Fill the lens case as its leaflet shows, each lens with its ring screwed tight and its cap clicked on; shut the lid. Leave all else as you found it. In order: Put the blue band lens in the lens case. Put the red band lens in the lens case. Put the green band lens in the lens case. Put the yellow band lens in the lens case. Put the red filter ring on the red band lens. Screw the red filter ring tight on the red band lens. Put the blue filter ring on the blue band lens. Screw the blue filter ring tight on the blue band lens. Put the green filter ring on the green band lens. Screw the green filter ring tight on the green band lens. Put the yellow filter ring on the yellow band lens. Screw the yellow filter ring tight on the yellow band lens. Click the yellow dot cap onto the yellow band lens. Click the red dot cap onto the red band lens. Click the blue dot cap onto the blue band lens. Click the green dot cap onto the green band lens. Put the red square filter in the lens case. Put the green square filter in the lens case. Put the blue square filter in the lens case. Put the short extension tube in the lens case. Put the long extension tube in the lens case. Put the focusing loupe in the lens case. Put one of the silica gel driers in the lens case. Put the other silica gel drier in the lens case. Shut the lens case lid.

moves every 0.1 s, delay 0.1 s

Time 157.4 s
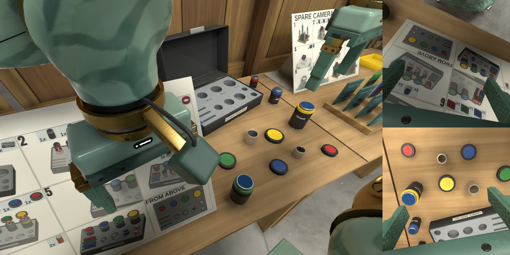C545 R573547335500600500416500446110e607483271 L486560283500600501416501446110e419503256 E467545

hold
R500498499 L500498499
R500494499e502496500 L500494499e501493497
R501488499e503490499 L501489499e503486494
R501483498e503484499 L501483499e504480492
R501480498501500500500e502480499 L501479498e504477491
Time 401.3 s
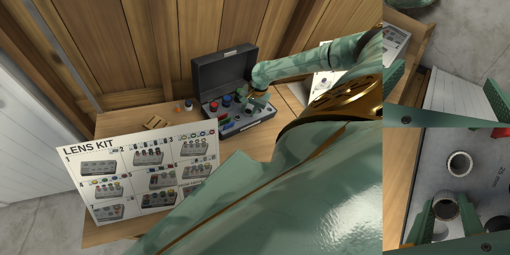C555 R564650375500600500417500556032e597547332 L397582249500600500409500458110e378545182 E458555

hold
hold
hold
R501500499500500500514
R501500499500500500512
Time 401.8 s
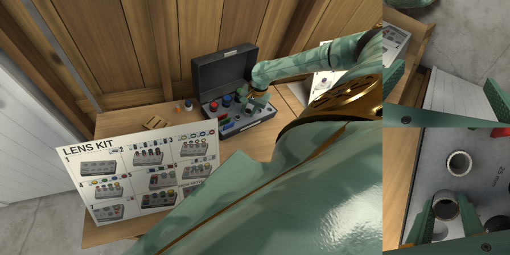C555 R564650375500600500417500556046e598547332 L397582249500600500409500458110e378545182 E458555

hold
R500499500
R500498500
R500489500
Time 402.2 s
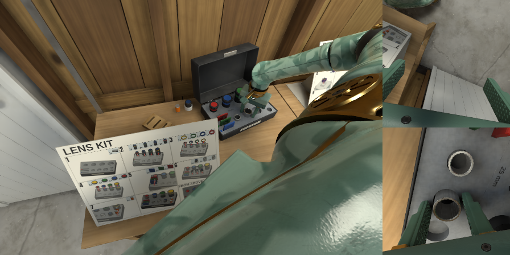C555 R564650375500600500417500556044e598547332 L397582249500600500409500458110e378544182 E458555

R498477500
R485468500502504498500
R470463501504508497505
R457461502505511496500
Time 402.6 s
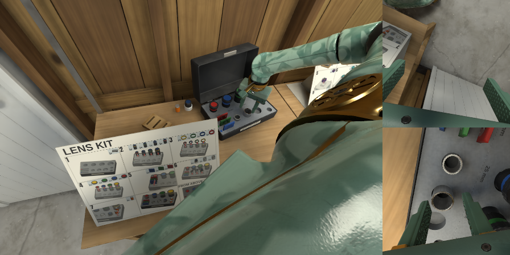C555 R558638375502600503420500560049e599542331 L396582249500600500409500458110e378545182 E458555

R449461504505512496503
R443465505505513495500
R440469506505513495500
R437479508504512495500
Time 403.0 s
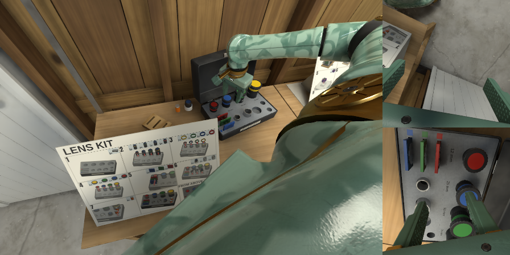C555 R536623377510599509432500574052e591550337 L396582249499600500409500458110e378545182 E458555

R435489510503511496500
R439499512503509497500
R446508513502507498500
R450518515502506498500
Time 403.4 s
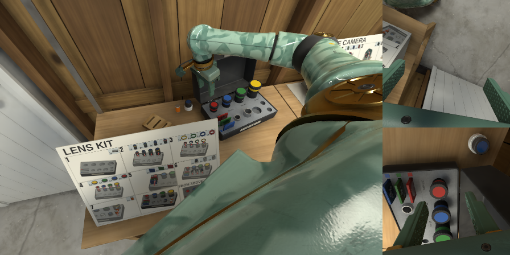C555 R512622382516598510443501582052e568561345 L397582249500600500409500458110e378544182 E458555

R451525517502506497500
R460534519503505496500
R471539519504504496500
R486535513
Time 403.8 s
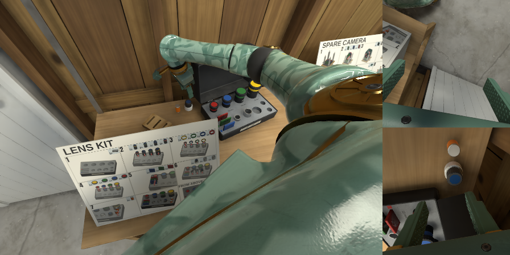C555 R495635390522597511450501587052e544569346 L397582249500600500409500458110e378544182 E458555

R496525507
R502514503
hold
hold
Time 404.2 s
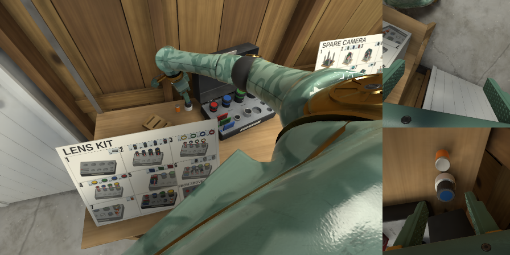C555 R494642392523597512450501587052e539572344 L397582249500600500409500458110e378544182 E458555

hold
R506508502
R512517504
R513522505
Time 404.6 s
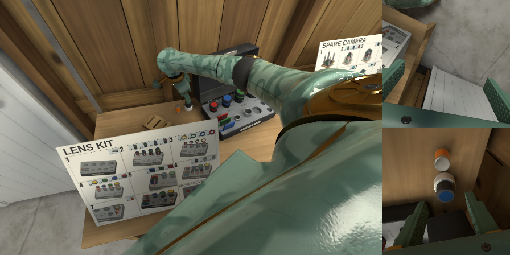C555 R497645393522597513450500587052e540573344 L397582249500600500409500458110e378545182 E458555

R510523504
R506519503501500500500
R504514502
hold
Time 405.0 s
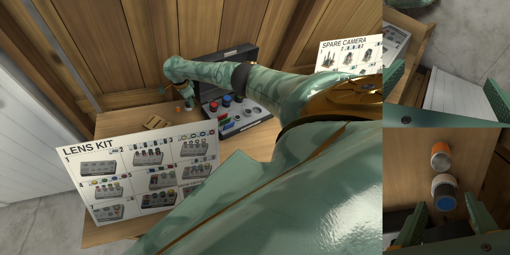C555 R500653394523597513450500587052e539576342 L397582249500600500409500458110e378544182 E458555

hold
hold
R500500500500500500460
R500500500500500500460
R500500500500500500460
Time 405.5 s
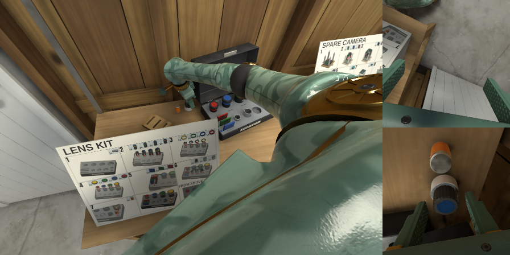C555 R500654394523597513450500587052e538576342 L397582249500600500409500458110e378544182 E458555

hold
hold
R500499499500500500469
hold
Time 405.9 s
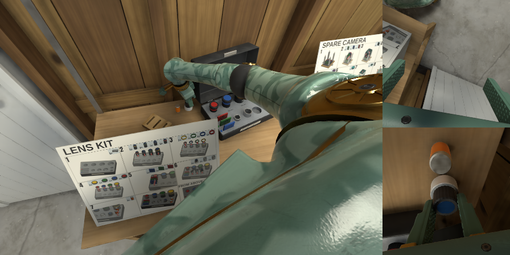C555 R500654394523597513450500587030e538576342 L397582249500600500409500458110e378545182 E458555

hold
hold
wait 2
R501487500500499500500
R502474498500497500500e517488508
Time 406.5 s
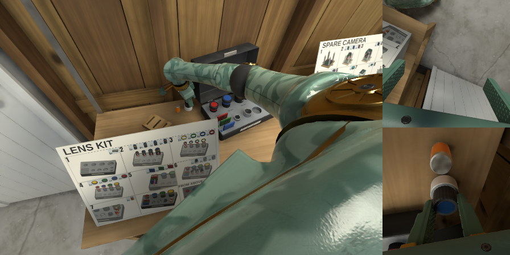C555 R500652394523596513450500586030e540576342 L397582249500600500409500458110e378544182 E458555

R505462491500488500500
R510458482499479500500
R517457478499477500500
R524461477499481499500
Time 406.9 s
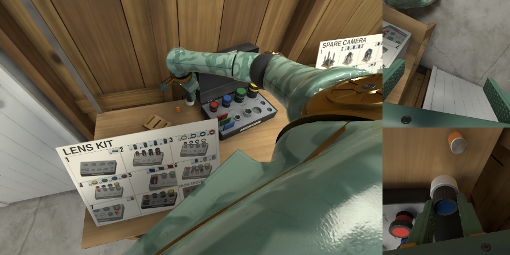C555 R503636389518596519430499572030e557568345 L397582249500600500409500458110e378545182 E458555

R532468478499489499500
R538474480
R548478481498504500500
R556483482499509500500
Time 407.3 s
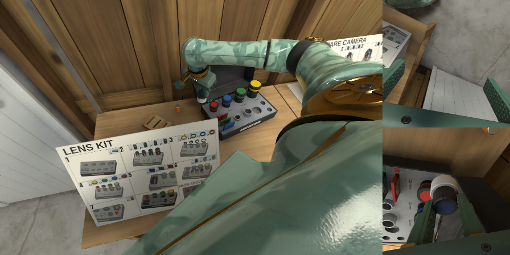C555 R519624380517596520425499566030e576559343 L397582249500600500409500458110e378545182 E458555

R563490486499511500500
R567498491499509499500
R568507498499506499500
R567514504499504500500
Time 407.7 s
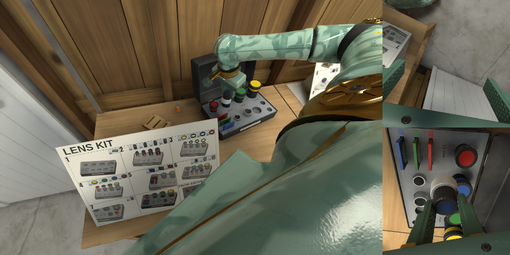C555 R545623377520596518433500575030e595545335 L397582249500600500409500458110e378545182 E458555

R565519509
R562522511
R554525510
R544526509
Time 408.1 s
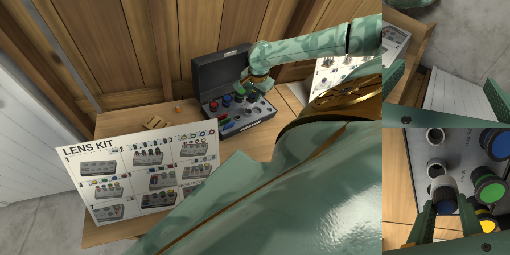C555 R571632381519597517435500576030e601537329 L396582249500600500409500458110e378545182 E458555

R527524506
R510519502
R501511499
hold
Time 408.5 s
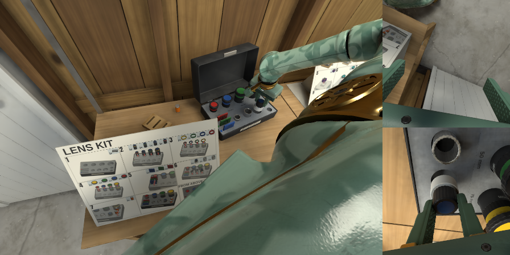C555 R578640382520597517435500576030e601540329 L397582249500600500409500458110e378544182 E458555

hold
hold
R500500500
R500502500
R500504500
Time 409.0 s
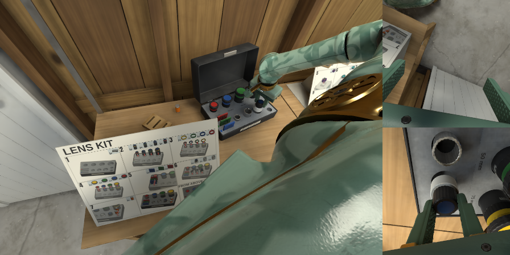C555 R578641382520597517435500576030e601540330 L397582249500600500409500458110e378544182 E458555

R500505500
R500505500
R500506500
R500506500
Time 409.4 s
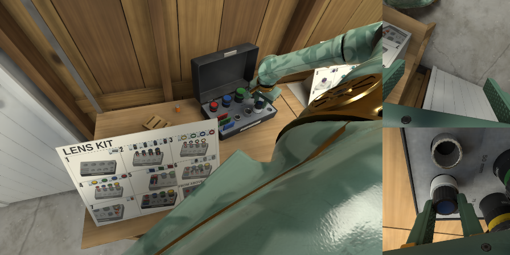C555 R578643382520597517435500576030e600541330 L397582249500600500409500458110e378544182 E458555

R500505500
R500505500
R500505499
R500505499
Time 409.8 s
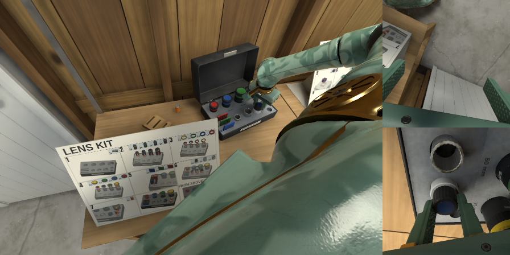C555 R578646382520597517435500576030e599543331 L397582249500600500409500458110e378544182 E458555

R500505500
R500506500
R500505500
R500500500
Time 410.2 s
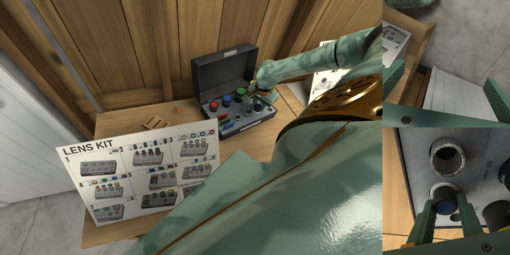C555 R578647383520596517435500576030e599544331 L397582249500600500409500458110e378545182 E458555

hold
hold
hold
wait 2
R500500499500500500514
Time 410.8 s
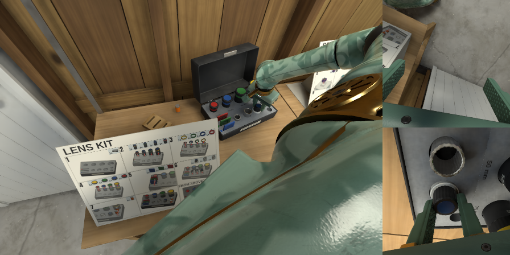C555 R578647382520597517435500576030e599544331 L397582249500600500409500458110e378544182 E458555

R500500499500500500512
hold
hold
hold
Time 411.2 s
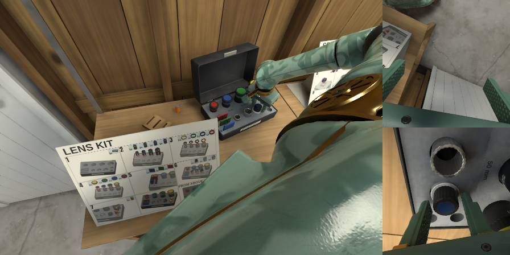C555 R578647382520597517435500576042e599544331 L397582249500600500409500458110e378544182 E458555

hold
R500498500
R499491498
R495481497500499500500
R484473496499497501500
R470469495499494501500
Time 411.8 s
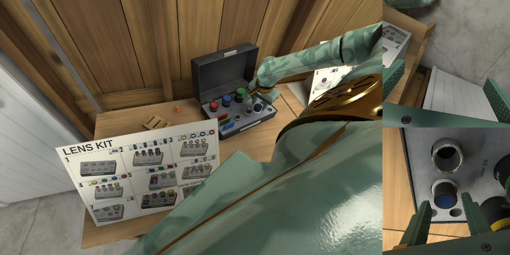C555 R575640381519597517433500575042e600540330 L396582249500600500409500458110e378544182 E458555

R457467496498491502500
R448466497497489502500
R442468498497488502500
R439472499498486502500
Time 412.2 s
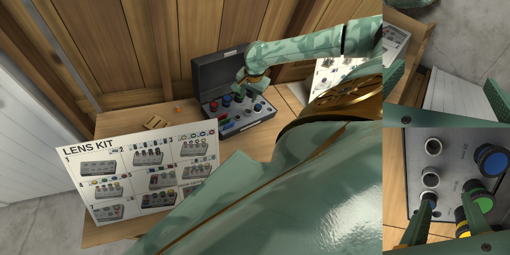C555 R554627380514598517423500564042e599541332 L397582249500600500409500458110e378544182 E458555

R435479501498485501500
R433487504499483500500
R432496507500483500500
R434503509501483500500
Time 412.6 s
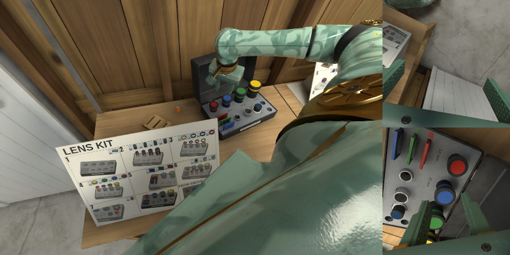C555 R527621382509598518410500544042e586554339 L397582249500600500409500458110e378544182 E458555

R435509509502482500500
R437513509501481500500e448525513
R440518508498481500500e448521509
R445522507494480501500
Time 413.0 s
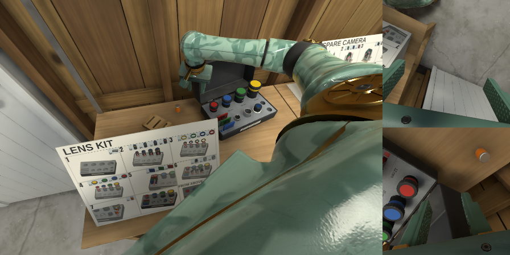C555 R501626386504598518402501519042e564565345 L396582249499600500409499458110e378544182 E458555

R456530505489480502500
R467535503485482501500
R481532500488488501500
R492524499495494501500
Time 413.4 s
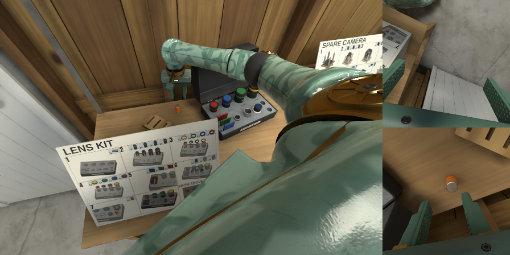C555 R486639387501600501400501495042e544572345 L397582249500600500409500458110e378544182 E458555

R500514500
hold
hold
hold
